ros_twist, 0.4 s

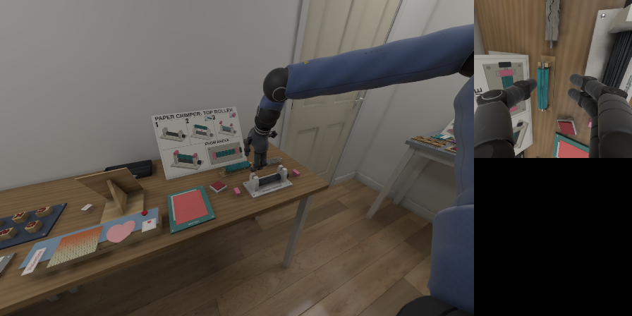R 722 -253 87, 38 6 -92, -91 -14 -39, 59, tips 0 -41 177, 15 40 178, -15 41 178. Base. Head -15 31. Camera 142 -30 473, 82 -22 -52, -26 -96 0

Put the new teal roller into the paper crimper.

twist: {linear: {x: 0.078, y: 0.127, z: -0.039}, angular: {x: 0.00, y: 0.00, z: 0.00}}
gripper: {position: 0.060}
thumb: {thumb_x: 0.000, thumb_y: 0.000, thumb_z: 0.000}
index: {index_x: 0.000, index_y: 0.000, index_z: 0.000}
middle: {middle_x: 0.000, middle_y: 0.000, middle_z: 0.000}
cmd_vel: {linear: {x: 0.000, y: 0.000}, angular: {z: -0.002}}
head: {pan: 0.00, tilt: 0.00}
